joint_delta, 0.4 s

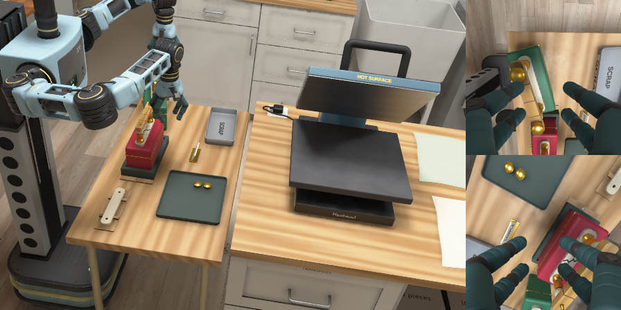R joints 104 28 -88 98 -77 96 41, 447 -62 222, 1 0 -100, -87 -50 0, 36, tips 19 -26 131, 19 26 131, -19 26 131, -19 -26 131. L joints 112 74 -86 126 -70 106 55, 353 270 254, 0 0 -100, 100 0 0, 44, tips 19 30 131, 19 -30 131, -19 -30 131, -19 30 131. Torso joints 653. Base. Camera 736 -1334 1090, -4 79 -61, 99 12 9

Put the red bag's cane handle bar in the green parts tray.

R535506511591549499783501i500500500m500500500r500500500 L500500500500500500500501t500500500i500500500m500500500r500501500 B500500500
